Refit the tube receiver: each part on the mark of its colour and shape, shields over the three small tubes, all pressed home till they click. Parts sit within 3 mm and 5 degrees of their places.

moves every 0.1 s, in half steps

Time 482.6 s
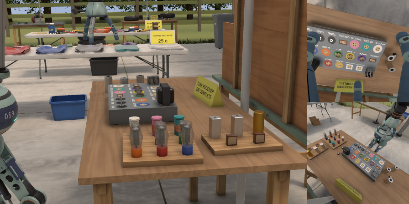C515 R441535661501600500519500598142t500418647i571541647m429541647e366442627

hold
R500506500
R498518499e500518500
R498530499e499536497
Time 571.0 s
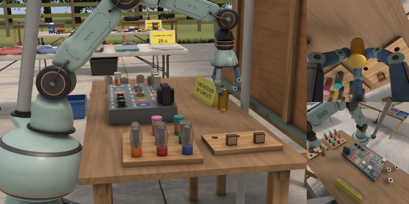C515 R560576584501600499549499413030t500476645i519511645m481511645e477492582

R429488584501462503500
R429488584502462501500
R430490583502462501500
R430490583499462502500
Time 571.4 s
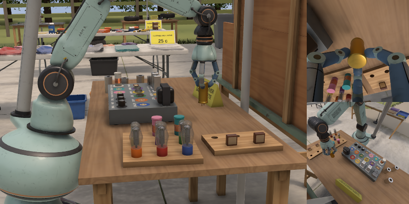C515 R544574603501600499572499430030t500476645i519511645m481511645e465484587

R429488584499462502500
R431488585502464501500
R430490583502462501500
R430490583501462503500
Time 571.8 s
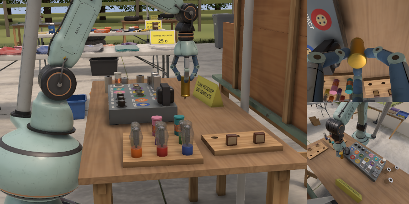C515 R529571621501600499589499454030t500476645i519511645m481511645e454479591

R432490583501462503500
R432490583501462503500
R430492583501462503500
R432494581502464501500
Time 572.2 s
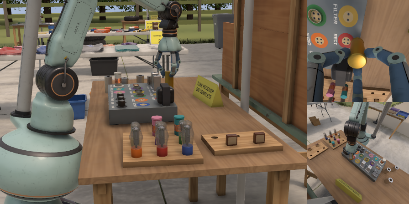C515 R514569639500600499598500480030t500476645i519511645m481511645e448477593

R436500576500466500500
R453510556499476502500
R472518535501484503500
R489512513
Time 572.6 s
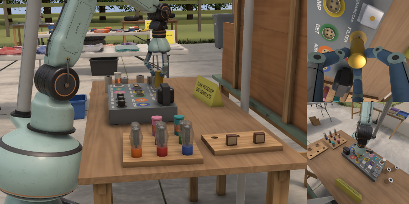C515 R505572650500600499600500497030t500476645i519511645m481511645e446477595

R497504503
hold
hold
R502502501
R504504501503500499500
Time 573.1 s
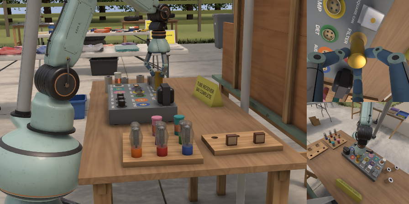C515 R505572650500600500600500497030t500476645i519511645m481511645e446477595

R504508501
R502510501
R499510502m512491493
R500510500
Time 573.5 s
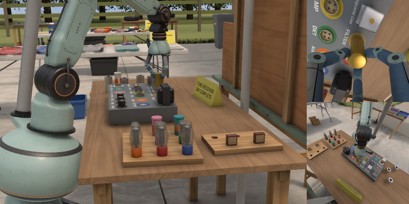C515 R506574651500600501600500497030t500476645i519511645m481510645e447477596

R500510500
R500512500
R500512500
hold
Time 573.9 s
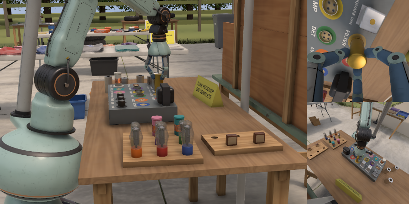C515 R506575651500600501600500497029t500475645i519511645m481510645e447477596

R500500500
hold
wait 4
R500504500
R500508500t500518492i479488489m521487488
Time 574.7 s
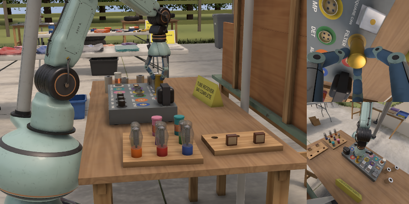C515 R506576651500600501600500497030t500475645i519510645m481510645e447477596

R500512500t500527486i470483479m530481478
R500518500i469482478m531481477
R501520498
R501522498t500527486m530481478
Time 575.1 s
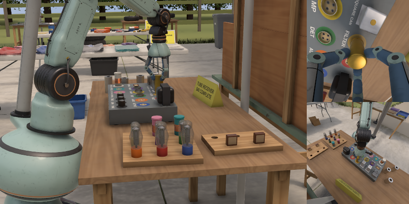C515 R506576651501600501600499497028t500476645i519510644m482510644e447478596

R500528500i469483478m531482477
R500530500
R500528500
R500532500
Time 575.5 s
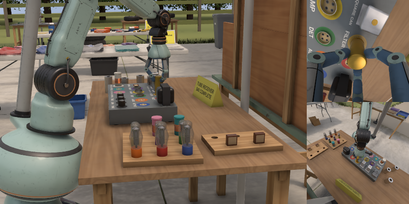C515 R506578650501600501600499497028t500476645i518510643m482510644e448478597

hold
hold
R502518501t500521490i476487486m524486485
R502506501t500507498i491495497m509495497
R500504500t500499500i501500500m499500500
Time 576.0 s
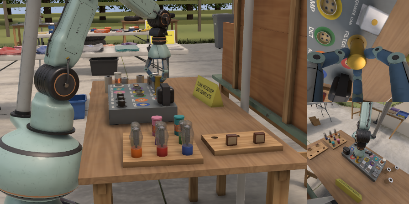C515 R506578650500600501600500497029t500475645i519510643m482510644e448478597

R500504500t500497500i502501500m498502500
R499500502t500496500i503502500m497502500
R499490502t500494500i507505501m493505501
R500470500t500494501i508505502m491506502
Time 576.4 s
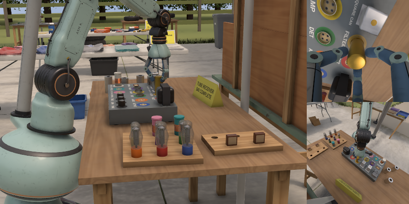C515 R506577651500600501600500497038t500470645i522512644m478512644e448478596

R501454496t500497501i506504502m493505502
R509450484t500499501i503502502
R520456469t500504501i498499501m503499501
R534472446500498500500
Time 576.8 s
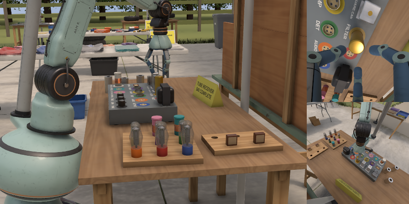C515 R508567647500600501600500497049t500468647i528516646m472517646e445476593

R547486425500496500500t500505500i496498500m504498500
R554500414t500504500i496498500m504497500
R555508413498496499500t500505498i495498498m505497498
R554514414498496499500t500513495i484491493m516490493
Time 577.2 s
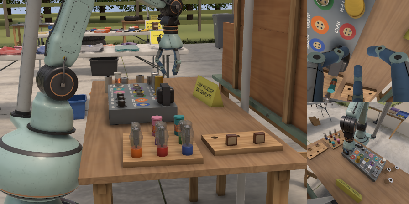C515 R519566630500600501600500500038t500474646i523513646m477514646e446475590

R555516413498496499500t500504499i496497499m505497499
R555518413498496499500t500509497i490494496m510494496
R554518414498496499500t500493503i508504504m492504504
R554518414500496500500
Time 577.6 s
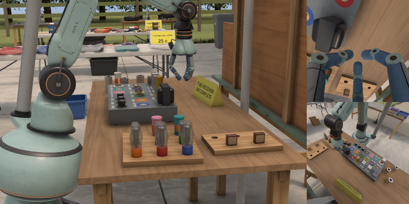C515 R530570611500600500600500503018t500482644i514508643m486508643e452477588

R554518416500496500500i508505504
R554518414498496499500
R554518414498496499500m499501500
R554518414499496497500
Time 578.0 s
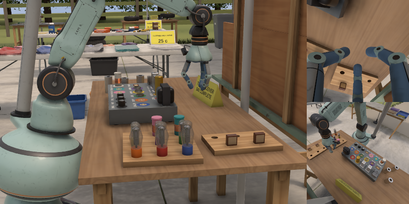C515 R542574592500600501600500506035t500474647i522513647m478512647e461481585

R554518416499496497500
R554518414498496499500
R554518414498496499500
R554518414
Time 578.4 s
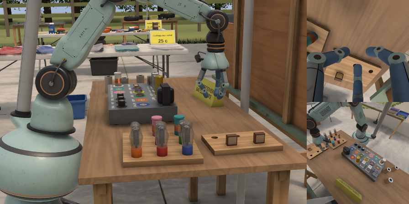C515 R554578573500600500600500509036t500474647i522513647m478513646e472487579

R554518414500496500500
R554518414500496500500
R555518413499496497500
R555520413499496497500
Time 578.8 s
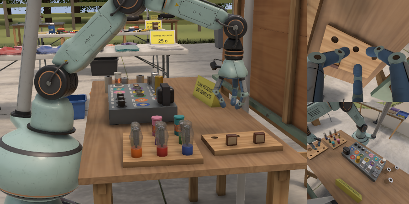C515 R566581554500600500599500512036t500474647i522513647m478513646e483497570

R554522414498496499500
R554524416498496499500
R550526423
R537528443501498498500
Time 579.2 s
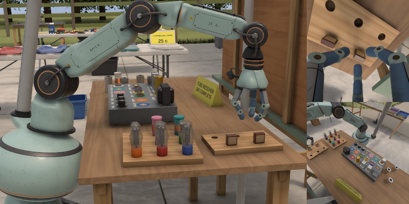C515 R577586536500600500599500514036t500474647i522513647m478513646e494512560

R525526462
R512514483
hold
R500500500
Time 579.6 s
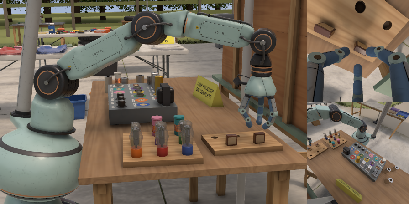C515 R580590531500600500599500515036t500474647i522513647m478513646e497518556

hold
R500504500
R501514503500498500500
R503524503t500505500i495497500m504498500
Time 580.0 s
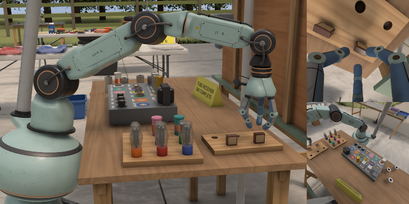C515 R580591531500600500599500515036t500474647i522513647m478513646e497518556

R501532503
R499532502t500505500
R500530500t500501500m501499500
R500528500t500505498i494497497m506497498
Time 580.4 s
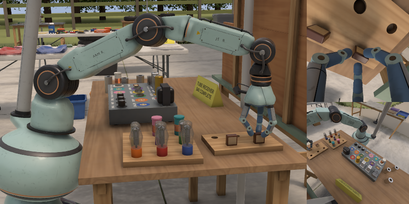C515 R580598532500600500599500516026t500479647i518510647m481511646e498520556

R502518501t500502500i499499500m502499500
Rt500504499i494497498m505497498
R500500500t500508497i490494495m509494495
Rt500512494i485491491m514492492
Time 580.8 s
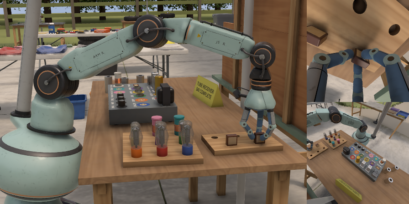C515 R580600532500600500599500516017t500483646i513508645m485508645e498521556

Rt500511495i487492493
Ri487493493
hold
hold
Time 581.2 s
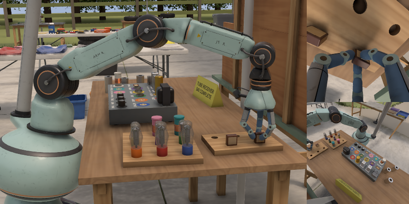C515 R580600532500600500599500516014t500485645i512507645m486507644e498521556

R500482500m513494494
R499460502
R493432508500502500500
R484410516499506502500
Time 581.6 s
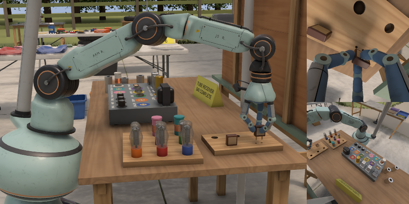C515 R580592532500600500599500515014t500485645i512507645m486507645e497518557

R467408531499512502500
R451422547500518500500
R436436562500524500500
R430454568499526502500
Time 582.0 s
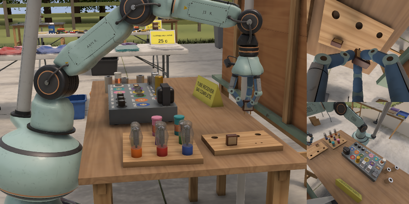C515 R570575542500600500600500502014t500485645i512507645m487507645e486501564

R426468573499528502500
R423476576500530500500
R421482576500532500500
R421486576499532502500
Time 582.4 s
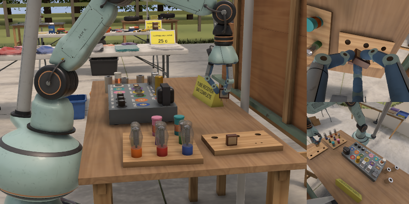C515 R554569558501600499598499480014t500485645i512507645m487507645e470486574

R423488576501530503500
R423488576501530503500
R423486578499530502500
R423486576500530500500
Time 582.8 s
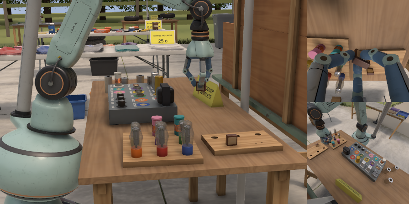C515 R537566575500600499591499458014t500485645i512507645m487507645e454477581

R421488576502530501500
R421488576501530503500
R423488576499530502500i486494493m513495493
R425488577500530500500
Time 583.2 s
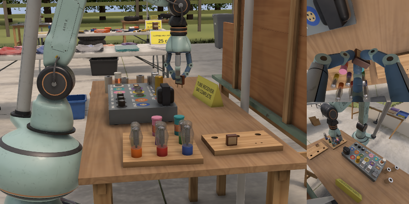C515 R520564592500600499579499439014t500485645i512507645m487507645e438472583

R423486576502530501500
R421486576501532503500
R423488576501530503500
R423488576502530501500
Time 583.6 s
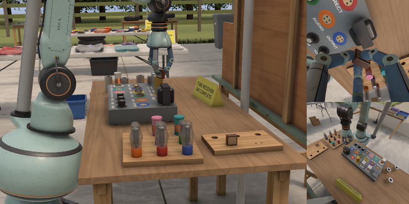C515 R503561608500600499563499423014t500485645i512507645m487508645e426470580

R423486578500530500500
R423486576500530500500
R423490578501532503500
R423492578501532503500
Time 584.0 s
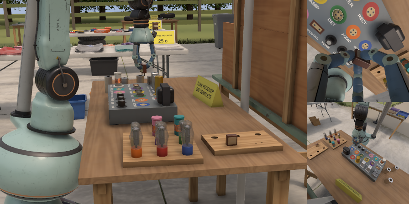C515 R486559625501600499544499410014t500485645i512507645m487508645e421469574

R425502579502530501500
R425514577502530501500
R429536572501528503500
R438558564499526502500
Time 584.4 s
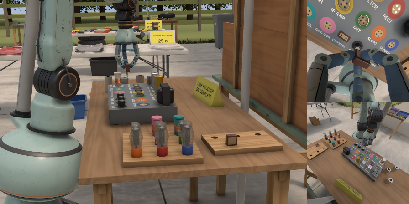C515 R470562641500600499523499403014t500485645i512507645m487508645e426469573

R455578549500518500500
R471590531502512501500
R486580517
R496556507
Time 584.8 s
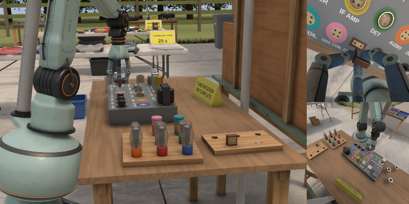C515 R463579649500600499513499401014t500485645i512507645m487508645e432471582

R499530502
R500510500
hold
Rt500508497i485494492m514495493
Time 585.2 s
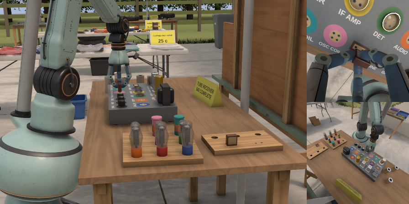C515 R463583649500600500513500401014t500485645i512507645m487508645e433471584

hold
R499500502
R499502502497500501500
R501504504
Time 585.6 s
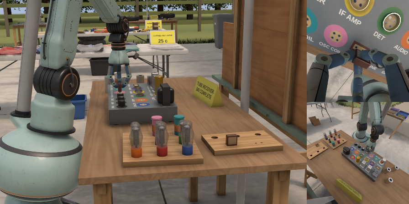C515 R463583649500600499513499401014t500486645i512507645m487508645e433471585

R501506504497498501500
R499506502
R500508500
R500510500
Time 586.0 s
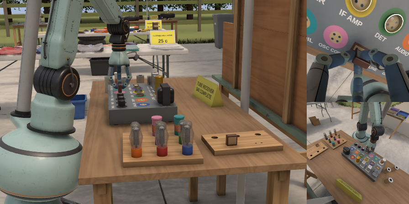C515 R463585650499600498514498401014t500486645i512507645m487508645e434472586

R500510500
R500510500
R500510500
R500510500
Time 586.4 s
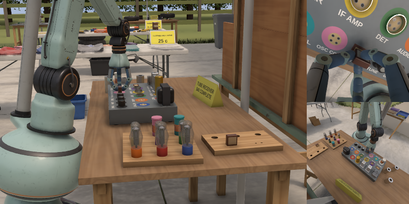C515 R463587650499600498514498401014t500486645i512507645m487508645e435472588

R500510500
hold
hold
R500500500
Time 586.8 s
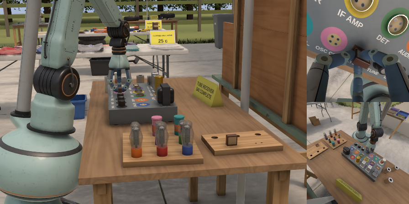C515 R463588650499600498514498401014t500486645i512507645m487508645e435472588

hold
hold
hold
Rt500506497i487495493m512496494
Rt500503499i494498498m505498498
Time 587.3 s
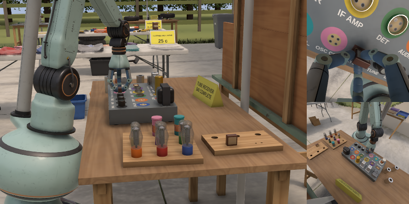C515 R463588650499600498514498401014t500486645i512508645m487508645e435472588

Rt500499500i501500500m499500500
Rt500497500i502501500m498501500
Rt500495500i504502500m496502500
Rt500492500i506504500m494504500
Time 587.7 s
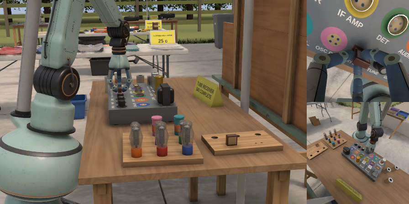C515 R463588650499600498514498401021t500482645i515509645m483509645e435472588

Rt500493501i506504501m494504501
Rm497502501
hold
R500490500m500500501
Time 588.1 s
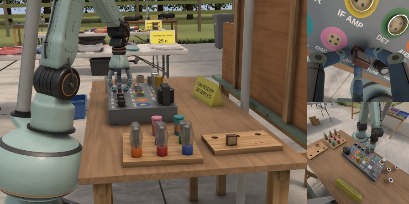C515 R463588650499600498514498401032t500476646i520512646m479512646e435472588

R500480500
R500470500
R500466500t500503500i498498500m503498500
R499474496t500504500i497498500m504497500
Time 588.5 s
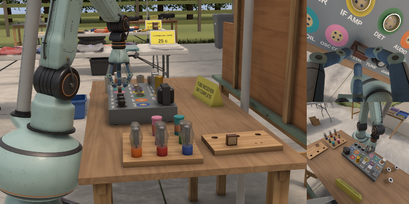C515 R463581650499600498514498401030t500477646i520512646m480512647e433471585

R501488492t500504500m504497500
R501496490503500499500t500504500i497498500m505497500
R501498490t500504500i497498500m505498500
R501498492503500499500t500504500i497498500m505498500
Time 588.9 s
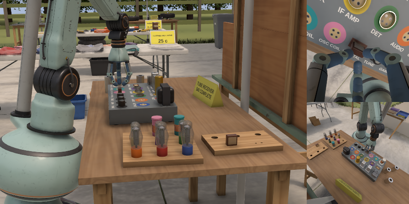C515 R463580648500600500514500401020t500482646i516509646m486508647e432471582

Rt500504500i496498500m505497499
Rt500504500m505497499
Rt500504500i496498500m504497500
R500502500t500504500i496498500m504498500
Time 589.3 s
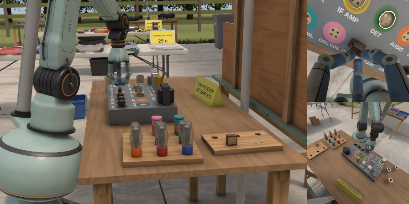C515 R463580647500600500514500401010t500487646i512507646m491505646e431471581

R500504500t500504500i496498500m504498500
R500506500t500504500i496498500m504498500
R500506500t500504500i496498500m504497500
R500508500t500505500i496498500
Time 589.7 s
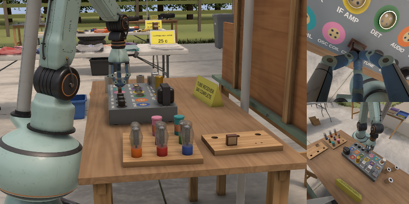C515 R463581647500600500514500401001t500491647i509505647m494504647e432471582

R500510500t500505500i496497500
R500512500i495497500
R500514500t500506497i493496496m508495496
R500520500t500516490i481489486m521488485
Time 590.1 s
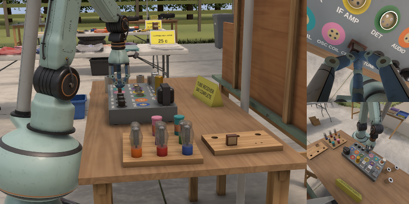C515 R463582648500600500514500401000t500493647i507504647m494504647e432471583

R500522500t500525483i471483475m531482474
R501526498t500527481i469481471m532480470
R501530498t500526482i469482472m532481471
R501530498
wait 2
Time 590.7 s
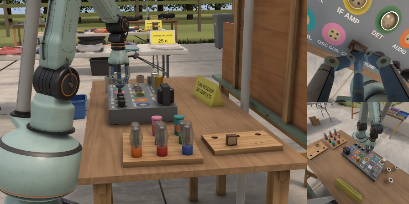C515 R463583648500600501514501401000t500495646i506504646m496504646e432471583

R501510498t500523484i472483475m529482474
R501490496t500510492i484491487m516490487
R504464495t500491499i504502498m495502498
R505444491t500493500i505503500m494503500
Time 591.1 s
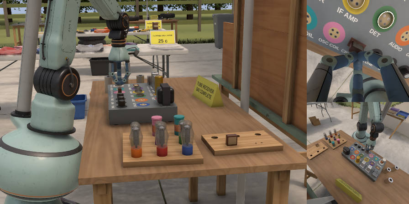C515 R464578647500600500514500401000t500491645i507504645m494504645e431470581

R518436476500498500500t500483501i515509501m484509501
R534438458500494500500t500485502i514509502m485509502
R550450442500492500500
R560468429499490502500
